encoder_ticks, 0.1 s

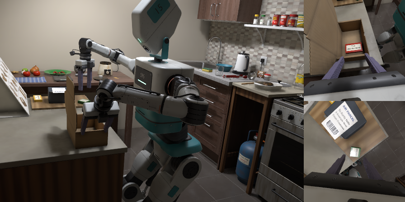R joints 119 83 -98 117 104 -107 83, 343 -396 965, 0 1 -100, -74 -67 0, 72. L joints 94 68 -88 108 121 -72 -52, 428 189 933, 1 -59 -81, -100 -2 1, 84. Torso joints 279. Base. Camera 697 1237 1385, -43 -86 -28, -90 42 9
3405,2993,938,3374,3228,827,2998,72,3113,2817,1052,3274,3427,1232,1460,84,279,0,0,2048

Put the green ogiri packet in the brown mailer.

3400,2991,935,3369,3220,826,2992,72,3110,2816,1045,3283,3408,1239,1465,84,279,0,0,2048
